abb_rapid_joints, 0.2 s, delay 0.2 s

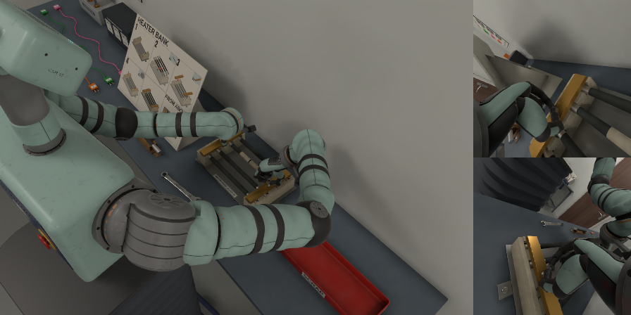R joints 54 39 -63 69 130 -84 -64, 450 -137 73, 0 0 -100, -43 90 0, 3, tips 17 28 90, 17 48 91, 6 38 53. L joints 42 5 -44 70 52 -141 163, 483 87 60, 0 0 -100, -41 -91 0, 2, tips 15 -28 89, 16 -48 91, 6 -37 53. Torso joints 393. Base. Camera -108 -540 1011, 46 44 -77, 67 -74 -1
T_ROB_R: MoveAbsJ [53.6,38.8,-63.4,69.1,130.5,-84.4,-64.0], vmax, fine, tool0;
T_ROB_R: g_MoveTo 2.6;
T_ROB_R: Set_thumb [17.3,27.5,90.0];
T_ROB_R: Set_index [17.0,47.8,91.1];
T_ROB_R: Set_middle [5.7,37.5,52.5];
T_ROB_L: MoveAbsJ [42.4,4.7,-44.2,69.8,52.0,-140.5,163.4], vmax, fine, tool0;
T_ROB_L: g_MoveTo 2.3;
T_ROB_L: Set_thumb [15.0,-28.0,89.3];
T_ROB_L: Set_index [15.6,-48.4,91.3];
T_ROB_L: Set_middle [5.6,-37.4,52.8];
Set_torso [392.8];
Set_base [0.0,0.0,0.0];

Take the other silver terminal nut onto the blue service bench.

T_ROB_R: g_MoveTo 0.0;
T_ROB_R: Set_thumb [18.1,34.8,86.9];
T_ROB_R: Set_index [17.4,40.1,87.0];
T_ROB_R: Set_middle [5.7,37.5,52.4];
T_ROB_L: MoveAbsJ [42.2,4.6,-43.4,70.5,52.2,-141.8,163.5], vmax, fine, tool0;
T_ROB_L: g_MoveTo 0.0;
T_ROB_L: Set_thumb [15.0,-30.0,89.3];
T_ROB_L: Set_index [15.6,-45.4,90.3];
T_ROB_L: Set_middle [5.6,-37.4,53.8];
Set_base [0.1,0.1,0.0];
